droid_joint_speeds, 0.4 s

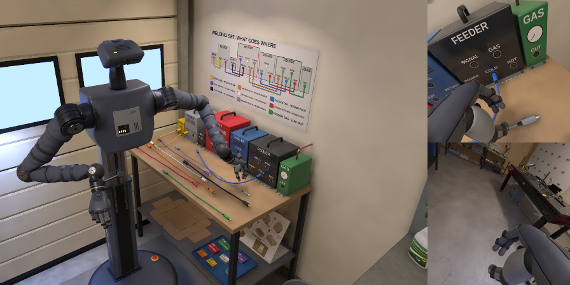R joints -31 34 -31 143 -30 -80 79, 289 -200 985, 16 11 -98, 86 -50 9, 23, tips 15 28 124, 24 66 125, 6 66 125, -10 40 66, -21 39 59. L joints -51 62 10 107 11 -65 136, 261 587 903, 24 1 -97, 11 -99 1, 23, tips 15 -28 124, 24 -66 126, 6 -66 125, -10 -40 66, -21 -39 60. Torso joints 883. Base. Camera 1451 -596 1938, -70 57 -44, 62 78 3

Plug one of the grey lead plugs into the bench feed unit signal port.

[0.00, 0.00, 0.00, 0.00, 0.00, 0.00, 0.00, 0.76, 0.000, 0.000, 0.000, 0.000, 0.000, 0.000, 0.000, 0.000, 0.000, 0.000, 0.000, 0.000, 0.000, 0.000, 0.000, -0.07, 0.01, 0.01, 0.02, -0.10, 0.10, -0.06, 0.76, 0.000, 0.000, 0.000, 0.000, 0.000, 0.000, 0.000, 0.000, 0.000, 0.000, 0.000, 0.000, 0.000, 0.000, 0.000, 0.000, 0.000, 0.000, 0.000]
